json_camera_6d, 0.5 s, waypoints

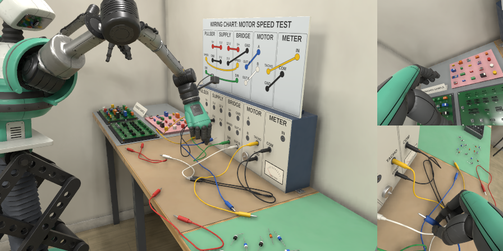R 56 49 1101, 10 81 58, 33 52 -79, 0, tips 15 37 124, 16 58 126, 7 45 63, -10 43 56, -22 42 51. L -319 -308 1466, 2 95 31, -70 23 -67, 96, tips 15 12 123, 21 -106 124, 4 -106 125, -13 -107 122, -28 -104 102. Base. Camera 510, -1 -95 -31
{"right": {"position": [0.056, 0.049, 1.101], "rotation": [0.937, -0.276, 0.213, 0.332, 0.523, -0.785], "gripper": 0.000, "thumb": [0.015, 0.037, 0.124], "index": [0.016, 0.058, 0.126], "middle": [0.007, 0.045, 0.063], "ring": [-0.010, 0.043, 0.056], "little": [-0.022, 0.042, 0.051]}, "left": {"position": [-0.319, -0.308, 1.466], "rotation": [0.710, 0.207, -0.673, -0.704, 0.230, -0.672], "gripper": 0.096, "thumb": [0.015, 0.012, 0.123], "index": [0.021, -0.106, 0.124], "middle": [0.004, -0.106, 0.125], "ring": [-0.013, -0.107, 0.122], "little": [-0.028, -0.104, 0.102]}, "base": [0.000, 0.000, 0.000]}

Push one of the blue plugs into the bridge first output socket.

{"right": {"position": [0.102, 0.043, 1.142], "rotation": [0.906, -0.328, 0.268, 0.418, 0.585, -0.695], "gripper": 0.000, "thumb": [0.017, 0.051, 0.120], "index": [0.018, 0.043, 0.121], "middle": [0.007, 0.045, 0.063], "ring": [-0.010, 0.043, 0.056], "little": [-0.021, 0.042, 0.052]}, "left": {"position": [-0.319, -0.308, 1.466], "rotation": [0.710, 0.207, -0.673, -0.704, 0.229, -0.672], "gripper": 0.096, "thumb": [0.015, 0.012, 0.123], "index": [0.021, -0.106, 0.124], "middle": [0.004, -0.106, 0.125], "ring": [-0.013, -0.107, 0.122], "little": [-0.028, -0.104, 0.102]}, "base": [0.000, 0.000, 0.000]}
